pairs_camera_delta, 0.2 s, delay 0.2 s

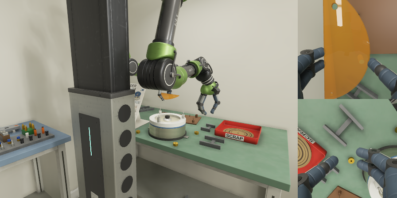R 301 61 904, 0 98 20, -97 5 -23, 30, tips 0 -24 145, 12 23 146, -12 23 146. L 130 -25 1371, 30 83 47, -63 54 -56, 69, tips 0 42 145, 12 -44 147, -12 -44 146. Base. Camera 409, -1 -98 -20

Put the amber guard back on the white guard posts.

R: position x=+0 y=+0 z=+0 grip=+1 thumb thumb_x=+0 thumb_y=+0 thumb_z=+0 index index_x=+0 index_y=+0 index_z=+0 middle middle_x=+0 middle_y=+0 middle_z=+0 | L: position x=+23 y=+12 z=-98 rotation rx=+10.4 ry=+46.3 rz=+24.3 grip=-15 thumb thumb_x=+0 thumb_y=-16 thumb_z=-2 index index_x=+0 index_y=+15 index_z=-2 middle middle_x=+0 middle_y=+15 middle_z=-2 | base forward=+0 left=+0 turn_left=+0.0
